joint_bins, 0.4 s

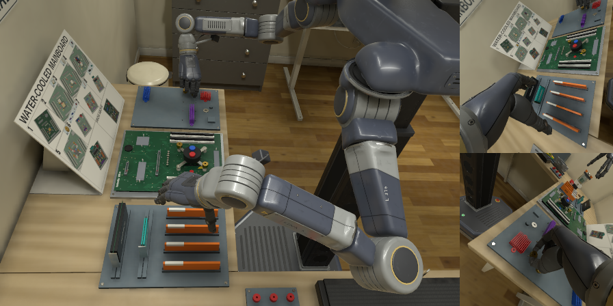R joints 70 52 -77 68 86 -96 -104, 410 -336 17, 0 0 -100, -17 98 0, 4, tips 15 33 124, 16 60 125, 6 44 72, -10 40 64, -21 40 58. L joints 86 62 -73 107 86 -81 -30, 413 309 192, 0 0 -100, -71 70 0, 96, tips 15 12 123, 21 -106 124, 4 -106 125, -13 -107 122, -28 -104 102. Torso joints 608. Base. Camera 424 746 825, -12 -69 -72, -99 6 10

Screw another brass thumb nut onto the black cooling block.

128 128 128 128 128 128 128 0 128 130 127 128 126 127 128 128 125 128 128 125 128 128 126 128 128 128 128 128 128 128 255 128 128 128 128 128 128 128 128 128 128 128 128 128 128 128 128 128 128 128
